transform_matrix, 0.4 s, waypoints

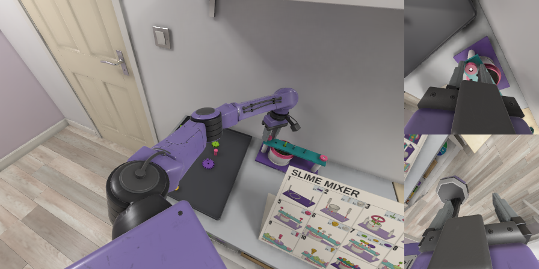R 348 -376 305, 0 0 -100, 0 -100 0, 94. L 647 373 121, 0 0 -100, 97 -23 0, 35. Base. Head 58 46. Camera 93 68 712, 37 59 -72, 85 -53 0
right matrix: 1.000 0.000 0.000 0.348 0.000 -1.000 0.000 -0.376 0.000 0.000 -1.000 0.305; gripper: 0.094
left matrix: 0.235 0.972 -0.005 0.647 0.972 -0.235 -0.004 0.373 -0.005 -0.004 -1.000 0.121; gripper: 0.035
base: 0.000 0.000 0.000
head: 1.013 0.808

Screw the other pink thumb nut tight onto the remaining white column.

right matrix: 1.000 0.000 0.001 0.348 0.000 -1.000 0.000 -0.376 0.001 0.000 -1.000 0.305
left matrix: 0.387 0.922 -0.005 0.646 0.922 -0.387 -0.002 0.373 -0.004 -0.003 -1.000 0.120; gripper: 0.016
head: 1.011 0.808
